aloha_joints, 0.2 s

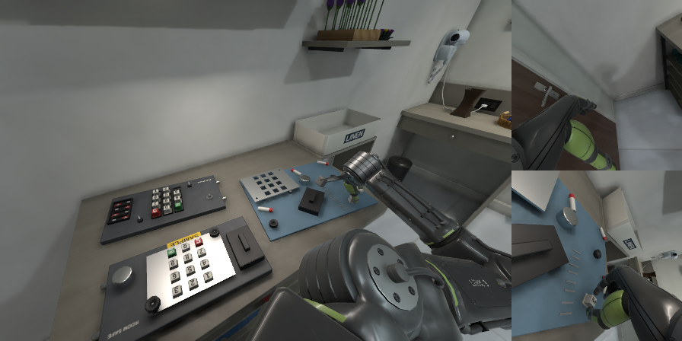R joints 116 144 -100 125 36 -89 27, 75 -656 33, -35 -20 -91, 49 -87 0, 13, tips 15 27 125, 15 66 125, 6 44 74, -9 40 66, -22 39 60. L joints 16 87 22 110 87 -92 19, 383 444 227, 0 0 -100, -100 0 0, 96, tips 15 12 123, 21 -106 124, 4 -106 125, -13 -107 122, -28 -104 102. Torso joints 291. Base. Head -54 35. Camera 69 -71 477, 48 -66 -58, -81 -58 0
[0.281, 1.512, 0.385, 1.926, 1.527, -1.609, 0.335, 1.00, 0.015, 0.012, 0.123, 0.021, -0.106, 0.124, 0.004, -0.106, 0.125, -0.013, -0.107, 0.122, -0.028, -0.104, 0.102, 2.030, 2.514, -1.745, 2.181, 0.624, -1.551, 0.475, 0.14, 0.015, 0.027, 0.125, 0.015, 0.066, 0.125, 0.006, 0.044, 0.074, -0.009, 0.040, 0.066, -0.022, 0.039, 0.060, 0.291, 0.000, 0.000, 0.000, -0.948, 0.614]

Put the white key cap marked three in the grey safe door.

[0.281, 1.512, 0.385, 1.927, 1.527, -1.609, 0.335, 1.00, 0.015, 0.012, 0.123, 0.021, -0.106, 0.124, 0.004, -0.106, 0.125, -0.013, -0.107, 0.122, -0.028, -0.104, 0.102, 2.031, 2.515, -1.754, 2.180, 0.619, -1.544, 0.478, 0.13, 0.015, 0.027, 0.125, 0.015, 0.066, 0.125, 0.006, 0.043, 0.074, -0.009, 0.040, 0.066, -0.021, 0.039, 0.060, 0.291, 0.000, 0.000, 0.000, -0.947, 0.614]
